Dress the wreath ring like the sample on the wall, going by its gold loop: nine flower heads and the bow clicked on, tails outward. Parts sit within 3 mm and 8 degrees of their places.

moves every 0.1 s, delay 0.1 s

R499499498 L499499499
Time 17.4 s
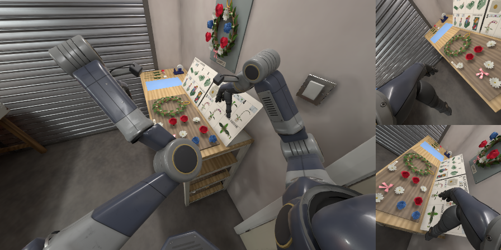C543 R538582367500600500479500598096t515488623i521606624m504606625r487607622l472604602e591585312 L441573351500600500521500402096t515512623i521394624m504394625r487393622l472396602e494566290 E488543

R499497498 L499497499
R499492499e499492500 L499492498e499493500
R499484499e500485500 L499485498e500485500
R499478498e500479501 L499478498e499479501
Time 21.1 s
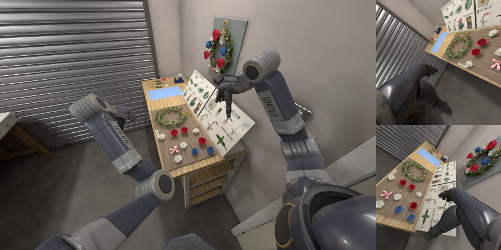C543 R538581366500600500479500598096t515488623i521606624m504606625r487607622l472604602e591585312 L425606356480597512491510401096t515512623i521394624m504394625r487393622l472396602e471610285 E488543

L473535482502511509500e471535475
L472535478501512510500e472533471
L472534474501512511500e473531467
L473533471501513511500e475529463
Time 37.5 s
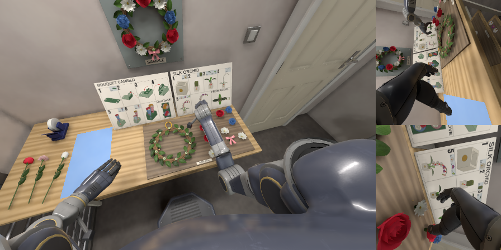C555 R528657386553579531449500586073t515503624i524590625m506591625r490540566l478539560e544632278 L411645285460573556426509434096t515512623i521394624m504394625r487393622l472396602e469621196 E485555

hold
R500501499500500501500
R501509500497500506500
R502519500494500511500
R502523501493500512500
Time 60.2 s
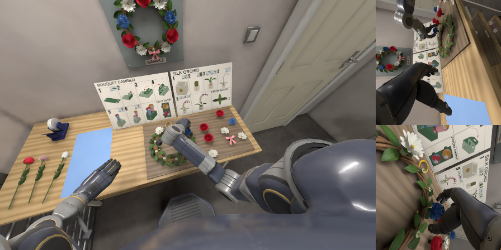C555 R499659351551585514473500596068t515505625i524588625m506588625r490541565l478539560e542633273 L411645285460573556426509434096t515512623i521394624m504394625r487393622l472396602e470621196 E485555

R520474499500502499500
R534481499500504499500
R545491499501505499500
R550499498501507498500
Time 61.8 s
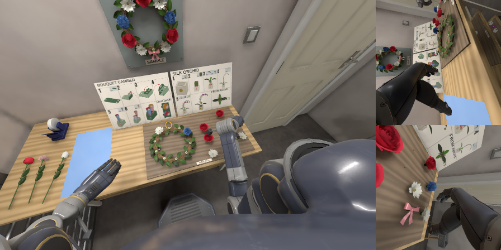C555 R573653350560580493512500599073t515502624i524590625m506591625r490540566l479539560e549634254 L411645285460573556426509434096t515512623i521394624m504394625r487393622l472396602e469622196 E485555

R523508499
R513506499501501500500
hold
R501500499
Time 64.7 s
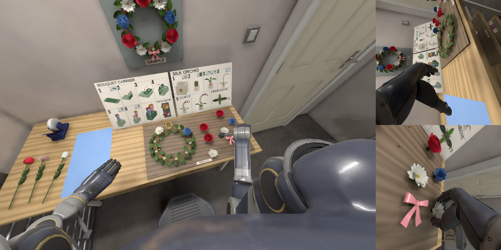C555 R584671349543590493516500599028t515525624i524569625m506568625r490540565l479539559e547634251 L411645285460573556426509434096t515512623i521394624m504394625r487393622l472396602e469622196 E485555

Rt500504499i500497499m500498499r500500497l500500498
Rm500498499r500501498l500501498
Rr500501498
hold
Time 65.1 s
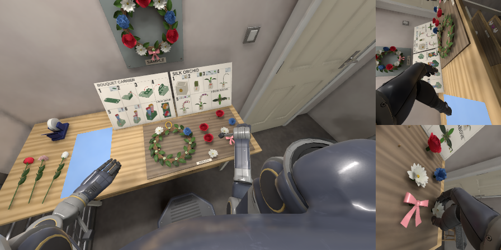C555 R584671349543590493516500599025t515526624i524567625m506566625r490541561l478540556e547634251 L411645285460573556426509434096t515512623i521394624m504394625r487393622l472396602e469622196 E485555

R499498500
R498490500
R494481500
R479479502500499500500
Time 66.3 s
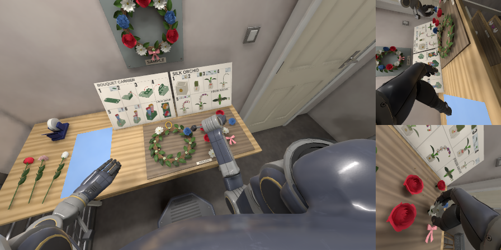C555 R541655355544590498506500600025t515527624i524567625m506566624r490541561l478540555e548634263 L411645285460573556426509434096t515512623i521394624m504394625r487393622l472396602e469622196 E485555

R448489506500495501500
R448489506500496500500
R448489506500496500500
R448490506500495500500
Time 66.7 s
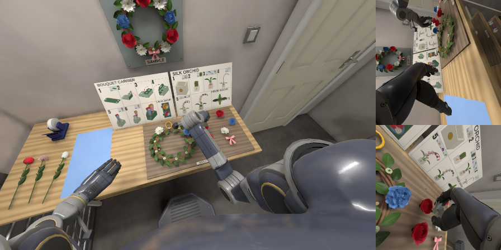C555 R520651357544590500500500600025t515527624i524567625m506566624r490541561l478540555e544633272 L411645285460573556426509434096t515512623i521394624m504394625r487393622l472396602e469622196 E485555

R448492506500495501500
R449496505500496501500
R450502505500497500500
R460512505500497500500
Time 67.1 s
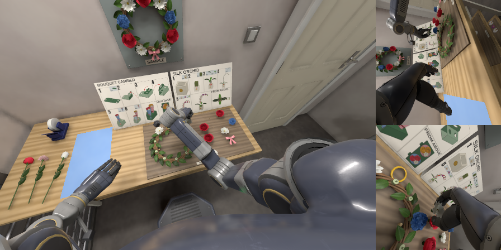C555 R495649360544590503493500600025t515527624i524567625m506566624r490541561l478540555e532627286 L411645285460573556426509434096t515512623i521394624m504394625r487393622l472396602e470621196 E485555

R471520503500497501500
R484521501t501502500m500499500
R495518500
R500510499
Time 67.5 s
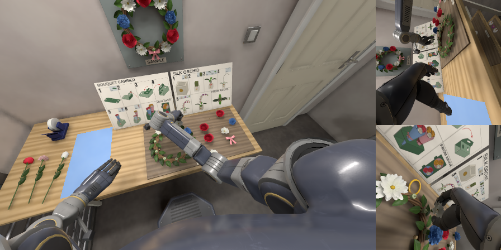C555 R486658362544590504491500600025t515527624i524567625m506566625r490541561l478540555e529626288 L412645285460573556426509434096t515512623i521394624m504394625r487393622l472396602e470621196 E485555

R501503499
hold
hold
R503501498
R505502497
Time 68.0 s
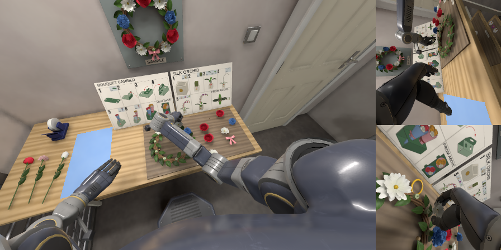C555 R486659362543590504491500600025t515527624i524567625m506566625r490541561l478540555e529626287 L412645285460573556426509434096t515512623i521394624m504394625r487393622l472396602e470621196 E485555

R504501498
hold
hold
R501500500500500502500
R502501500500500503500
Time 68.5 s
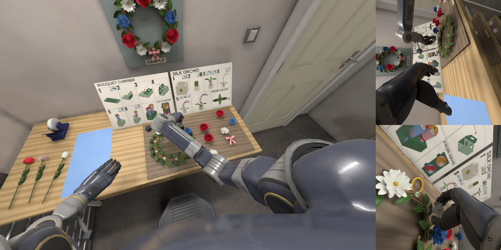C555 R487659361543590504490500600025t515527624i524567625m506566625r490541561l478540555e530627286 L412645285460573556426509434096t515512623i521394624m504394625r487393622l472396602e470621196 E485555

R502502499
R501502499
R501503499
R501504499
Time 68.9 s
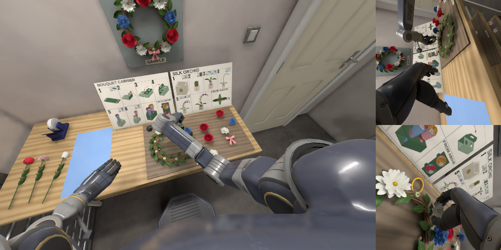C555 R487660361541591504491500600025t515527624i524567625m506566625r490541561l478540555e531627286 L411645285460573556426509434096t515512623i521394624m504394625r487393622l472396602e470621196 E485555

R501504499
R501503499
hold
Rm500499500
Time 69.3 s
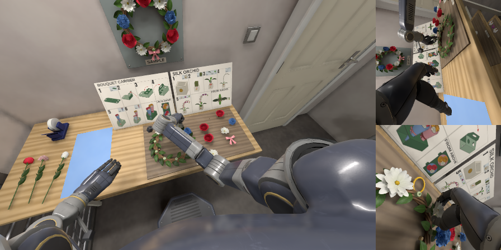C555 R488662361541591504491500600024t515527624i524567625m506566625r490541561l478540555e531627286 L412645285460573556426509434096t515512623i521394624m504394625r487393622l472396602e470621196 E485555

Rt500502500
hold
Rt500502500
Rt500501500i500499500m500499500
Rt500499500i500501500m500501500
Rt500498500i500502500m500502500
Rt500497500i500504500m500504500
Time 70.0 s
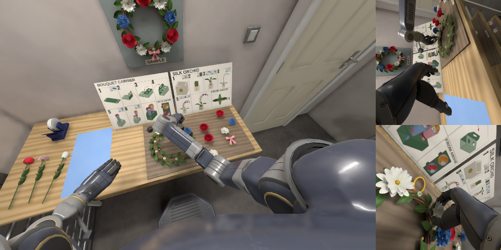C555 R488662361541591504491500600026t515526624i524568625m506566625r490541561l478540555e531627285 L412645285460573556426509434096t515512623i521394624m504394625r487393622l472396602e470621196 E485555

Rt500496500i500505500m500505500
Rt500488500i500512501m500513500r500500502l500500502
Rt500481500i500520501m500520500r500499503
Rt500482500m500518500
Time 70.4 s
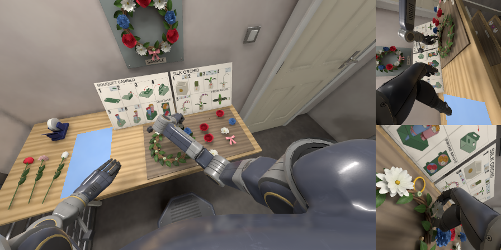C555 R488662361541591504491500600044t515518624i524577625m506576625r490541562l478540556e531627285 L412645285460573556426509434096t515512623i521394624m504394625r487393622l472396602e470621196 E485555

Rm500511500r500499503l500500501
Rl500500501
hold
Rt500499500l501499502
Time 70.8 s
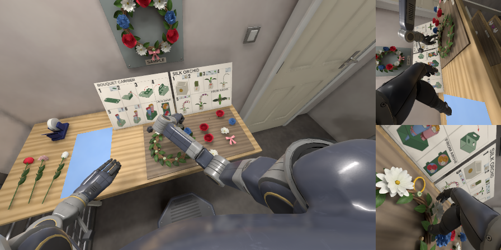C555 R488662361541591504491500600073t515503624i524591626m507591625r490540565l478540558e531627285 L412645285460573556426509434096t515512623i521394624m504394625r487393622l472396602e470621196 E485555

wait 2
R500487500
R502475501
R513471505500499500500
R526473510500498499500
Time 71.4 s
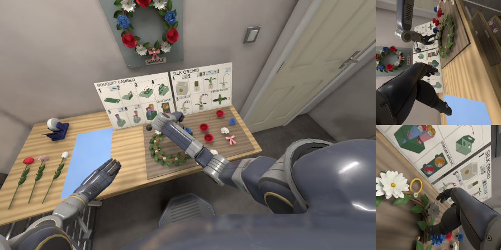C555 R488657361541591504490500600074t515502624i524591626m507591625r490540566l479539560e531627286 L412645285460573556426509434096t515512623i521394624m504394625r487393622l472396602e470621196 E485555

R538483515500498497500
R545494518500497496500
R548500519500496496500
R548502520501496496500
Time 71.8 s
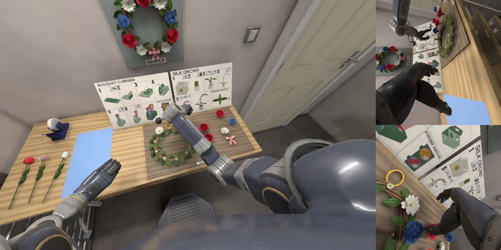C555 R503649368544590506487500599074t515502624i524591626m507591625r490540566l479539560e536628286 L411645285460573556426509434096t515512623i521394624m504394625r487393622l472396602e470621196 E485555

R547503520501496495500
R547504519501496495500
R547504519502496495500
R547504519502496496500
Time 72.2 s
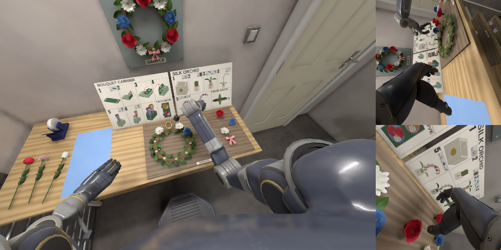C555 R523651377549586509481501598074t515502624i524591626m507591625r490540566l479539560e542630284 L411645285460573556426509434096t515512623i521394624m504394625r487393622l472396602e469621196 E485555

R547505519501497496500
R546505519501497496500
R540506517502497496500
R534506514502498497500
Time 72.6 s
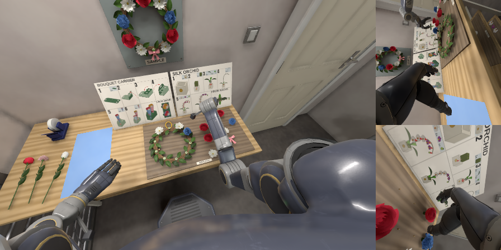C555 R544653387554583513476501597074t515502624i524591626m507591625r490540566l479539560e546630284 L411645285460573556426509434096t515512623i521394624m504394625r487393622l472396602e469621196 E485555

R526507510501498498500
R517507506
R508505502
hold
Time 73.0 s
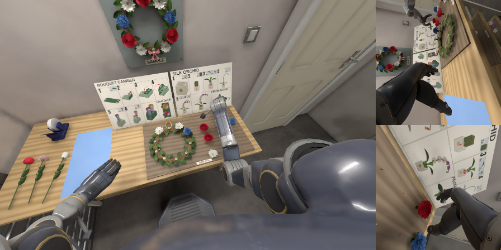C555 R556656392556581516473500596074t515502624i524591626m507591625r490540566l479539560e548630284 L411645285460573556426509434096t515512623i521394624m504394625r487393622l472396602e469621196 E485555

hold
R500499499
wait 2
R501509500498500507500
R502518500496500514500e507498504
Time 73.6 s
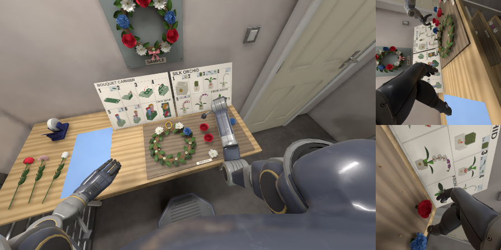C555 R557657392556581516473500596074t515502624i524591626m507591625r490540566l479539560e548630285 L411645285460573556426509434096t515512623i521394624m504394625r487393622l472396602e469621196 E485555

R502522500496500516500
R502522500497500514500
R501520500498500509500
R500516499
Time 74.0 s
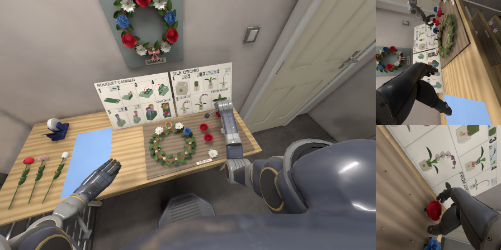C555 R557668392537592510473500596074t515502624i524591626m507591625r490540566l479539560e551629286 L411645285460573556426509434096t515512623i521394624m504394625r487393622l472396602e469621196 E485555

R499509499
hold
R500499499
hold
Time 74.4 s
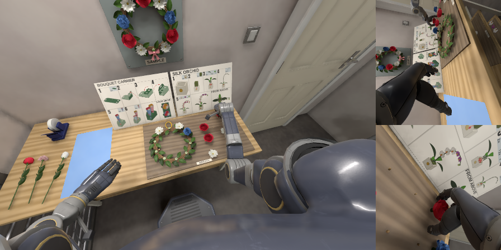C555 R556671392536593510473500596074t515502624i524591626m507591625r490540566l479539560e551629286 L411645285460573556426509434096t515512623i521394624m504394625r487393622l472396602e469621196 E485555

Rt500504500i500497500m500496500
Rt500512500i500489500m500488500
Rt500512500m500488500
Rt500511500i500489500m500488500
Rt500510500i500488500m500488500
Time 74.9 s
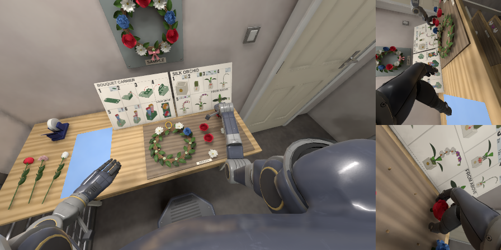C555 R556671392536593510473500596055t515511624i524582626m506581625r490540566l479539560e551629286 L411645285460573556426509434096t515512623i521394624m504394625r487393622l472396602e469621196 E485555

Rt500510500i500489500m500493500
Rt500509500i500494500m500495500
Rt500500499m500499500
Rt501503499i499496499m500497499r500501498l500500498
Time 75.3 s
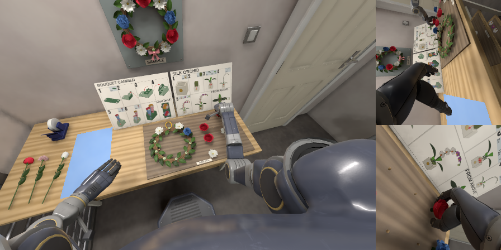C555 R556671392536593510473500596034t515522625i524571626m506571625r490540566l479539560e551629286 L411645285460573556426509434096t515512623i521394624m504394625r487393622l472396602e469621196 E485555

Rr500500497
Rt501506499i499495499m500496499l501500497
Rr500500497
Rt500505500m500497500r500500497l500500498
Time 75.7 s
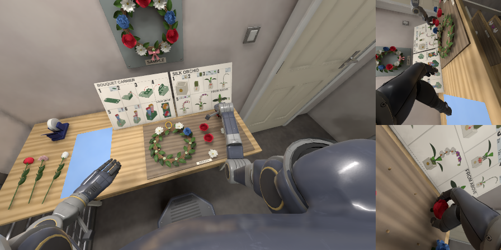C555 R556671392536593510473500596029t515523624i524568625m506567624r491540563l479539557e551629286 L411645285460573556426509434096t515512623i521394624m504394625r487393622l472396602e469621196 E485555

Ri500496500l500500498
Rr500500497l500500498
R500497499i500496499l500501498
R498489498
R494481497r499501499l500501498
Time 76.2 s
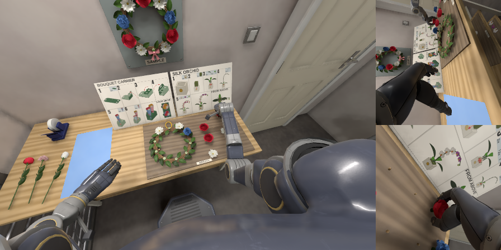C555 R556671392536593510473500596028t515524624i524568625m506566625r491540559l479540554e551629286 L411645285460573556426509434096t515512623i521394624m504394625r487393622l472396602e469621196 E485555

R479480492
R464482487500499500500t500505499i500497500m500497499r499501499
R455484483
R452487482500499499500
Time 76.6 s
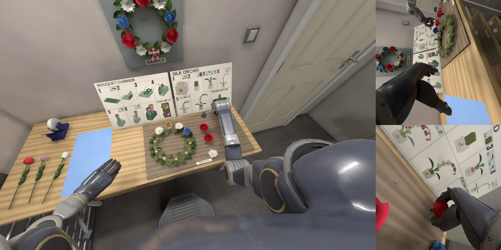C555 R545662389535593511472500596026t515525624i524566625m507565624r490541558l478541552e548630283 L411645285460573556426509434096t515512623i521394624m504394625r487393622l472396602e469621196 E485555

R450489482500498500500t500503500r500501500
R450490482t500502500m500499500l500500501
R450490482500498500500t500501500i499498500r500501501
R450490482t500501500m500500501r500500502l501500502
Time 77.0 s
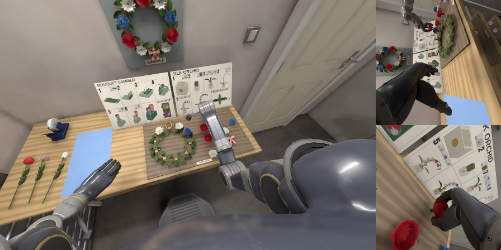C555 R523658381535593512470499595025t515525624i524566625m507564624r490542558l478541553e544630282 L411645285460573556426509434096t515512623i521394624m504394625r487393622l472396602e469621196 E485555

R450490482499498500500t501500500r500499503l501499502
R450490482i500499500r500499503l501499503
R450490482500499500500
R451491482500498500500t500501500m499500500r500500502
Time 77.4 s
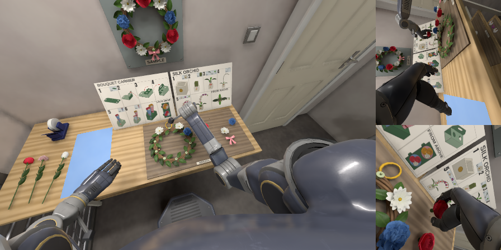C555 R501654373535593512468500595027t515523624i524567626m507565625r490541561l479540555e538629286 L411645285460573556426509434096t515512623i521394624m504394625r487393622l472396602e470621196 E485555

R451494482l500500501
R452498482500498500500m500501500r500500502l500500501
R458504485t500501500l500500501
R467511488
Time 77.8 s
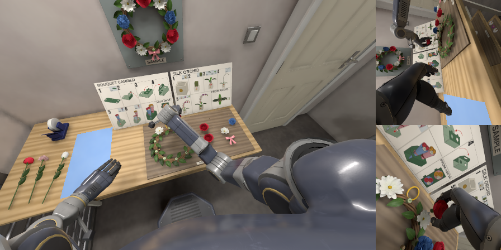C555 R482652366535593513466500594028t515523624i524567626m506565625r490541563l479540557e532626289 L411645285460573556426509434096t515512623i521394624m504394625r487393622l472396602e470621196 E485555

R481515492
R492515496t500501500
R499510498500499501500l501500501
hold
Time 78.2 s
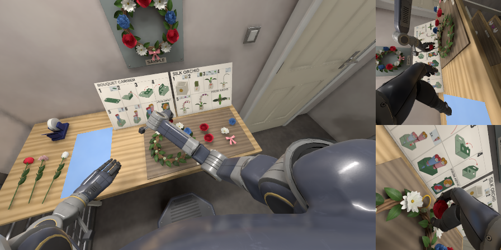C555 R472657363536593513465500594029t515522624i524567626m506566625r490541564l478540557e528625289 L412645285460573556426509434096t515512623i521394624m504394625r487393622l472396602e470621196 E485555

hold
hold
R501503500501500502500
R501506500502500503500
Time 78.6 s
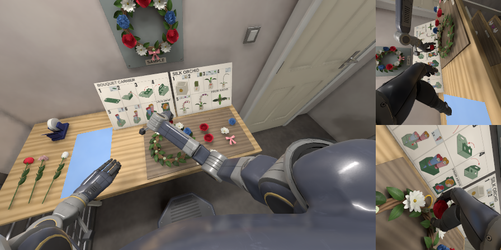C555 R472658363535593513465500593029t515522624i524567626m506566625r490541564l479540558e529625289 L412645285460573556426509434096t515512623i521394624m504394625r487393622l472396602e470621196 E485555

R502505500
R501503500
R501503499
R501503499
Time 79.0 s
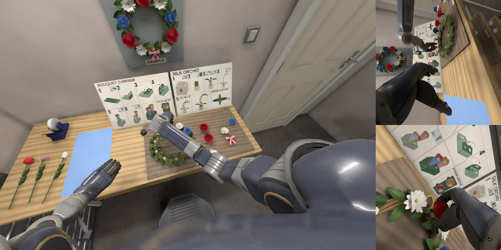C555 R472661363532593515465497593029t515522624i524567626m506566625r490541564l479540558e530626288 L411645285460573556426509434096t515512623i521394624m504394625r487393622l472396602e470621196 E485555

R501504499i500501500m500502500
R501503499t500501500i500498500m500499500
hold
hold
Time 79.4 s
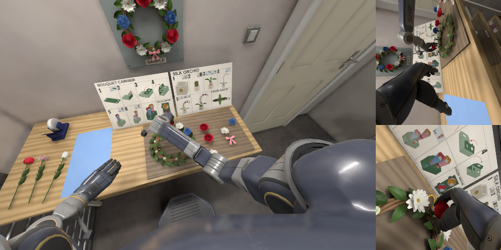C555 R472662363532593515465498594029t515523624i524567626m506567625r490541564l479540558e530626287 L412645285460573556426509434096t515512623i521394624m504394625r487393622l472396602e470621196 E485555

Rt500502500
Rm500499500
hold
Rt500501500
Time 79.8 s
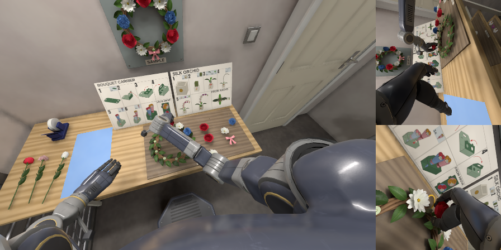C555 R472663363532593515465498593026t515524624i524565626m506565625r490541564l479540558e530626287 L412645285460573556426509434096t515512623i521394624m504394625r487393622l472396602e470621196 E485555

R500498500
R499497500502500502500
R499497499504500504500
R499497499504500505500
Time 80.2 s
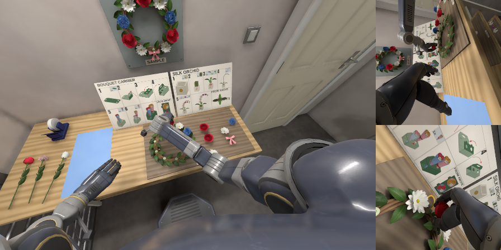C555 R472662363531594516465496593025t515524624i524565626m506565625r490541564l479540558e530626287 L412645285460573556426509434096t515512623i521394624m504394625r487393622l472396602e470621196 E485555

R498496500504500506500
R498498500504500506500
R498499500504500505500
R500499499503500503500
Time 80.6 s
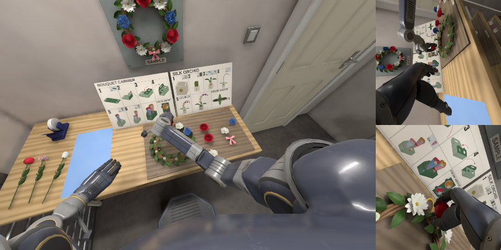C555 R470661364523595522465487593025t515524624i524565626m506565625r490541564l479540558e533628285 L412645285460573556426509434096t515512623i521394624m504394625r487393622l472396602e470621196 E485555

hold
hold
hold
R500501500
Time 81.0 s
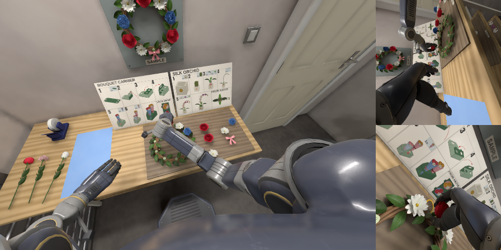C555 R470661364521595524466484593025t515524624i524565626m506565625r490541564l479540558e534629284 L411645285460573556426509434096t515512623i521394624m504394625r487393622l472396602e470621196 E485555

R500502500
R500502500
R501501499
R501501499
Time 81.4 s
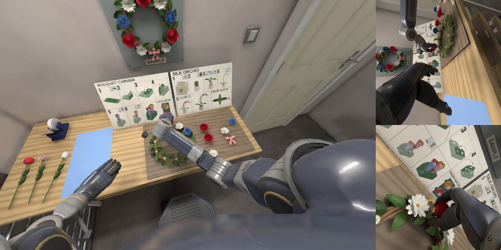C555 R470662364521595524466484593025t515525624i524565626m506565625r490541564l479540558e533628284 L412645285460573556426509434096t515512623i521394624m504394625r487393622l472396602e470621196 E485555

R501501499t500501500i500498500m500498500
R501501499
hold
hold
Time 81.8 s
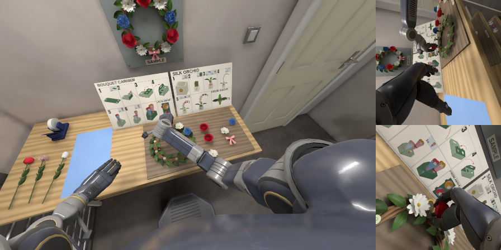C555 R470663364521595524466484593024t515525624i524564626m506564626r490541564l479540558e534629284 L412645285460573556426509434096t515512623i521394624m504394625r487393622l472396602e470621196 E485555

hold
R501500499
R501501499
R501502499
R501502499
hold
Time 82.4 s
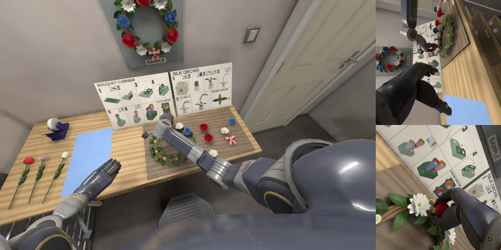C555 R470663364521595524466484593024t515524624i524564626m507564626r490541564l479540558e534629283 L412645285460573556426509434096t515512623i521394624m504394625r487393622l472396602e470621196 E485555

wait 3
Rt500499500i500501500
Rt500498500i500502500m500502500
Rt500497500i500503500m500503500
Rt500496500i500504500m500505500
Rt500491500i500512500m500511500r500500501
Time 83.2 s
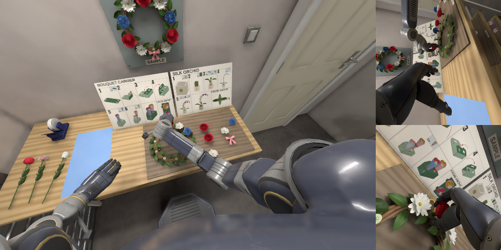C555 R470664364521595524466484593028t515522624i524566626m506566626r490541564l479540558e534629283 L412645285460573556426509434096t515512623i521394624m504394625r487393622l472396602e470621196 E485555

Rt500484500i500518500m500518500l500500501
Rt500478500i500524500m500524500r500499501
Rt500485500r500499501
hold
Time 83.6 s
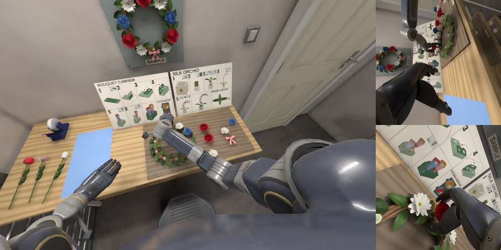C555 R470664364521595524466484593069t515503625i524588626m507588626r490540565l479540559e534629283 L412645285460573556426509434096t515512623i521394624m504394625r487393622l472396602e470621196 E485555

Rl500499501
hold
Rt500501500
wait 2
R501498497
R502494495
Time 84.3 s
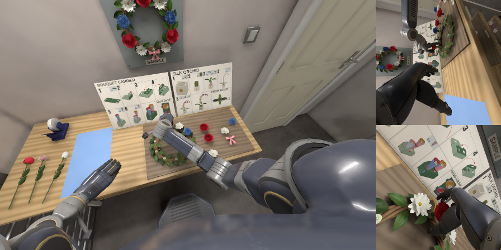C555 R470663364521595524466484593078t515500625i524593626m507593626r490540566l478539560e534629283 L412645285460573556426509434096t515512623i521394624m504394625r487393622l472396602e470621196 E485555

R503484494
R504473495
R512466495500498499500
R523466495500495497500
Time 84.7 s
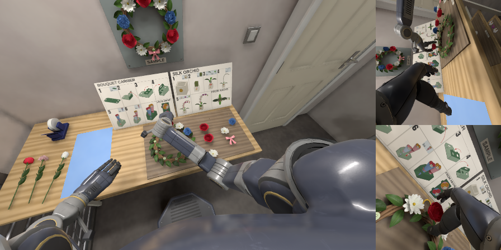C555 R471655362521595524465484592078t515500625i524593626m507593626r490540566l478539560e534629283 L412645285460573556426509434096t515512623i521394624m504394625r487393622l472396602e470621196 E485555

R536479497500491494500
R544493500500486492500
R546502502500484491500
R544504502501483491500
